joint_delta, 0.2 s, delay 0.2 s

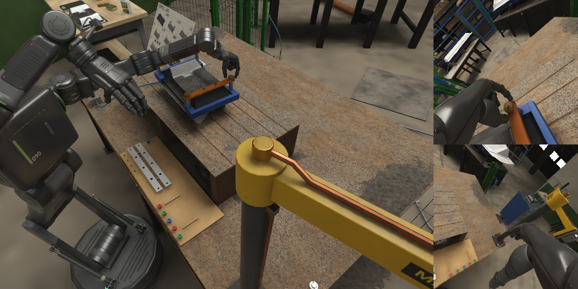R joints 130 3 -80 71 -90 101 -111, 431 71 639, 0 0 -100, 100 0 0, 96, tips 15 -12 123, 21 106 124, 4 106 125, -13 107 122, -28 104 102. L joints 82 59 -53 56 42 -85 42, 545 633 394, -1 0 -100, -58 -81 0, 10, tips 1 -30 125, 29 -65 127, 7 -45 76, -9 -41 68, -21 -40 61. Torso joints 377. Base. Camera 885 -399 1090, -27 63 -73, 94 33 -5

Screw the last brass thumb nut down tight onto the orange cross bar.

L500500500499500500500502t515501499i486500499m500500499r500500499l500500500 B500500500
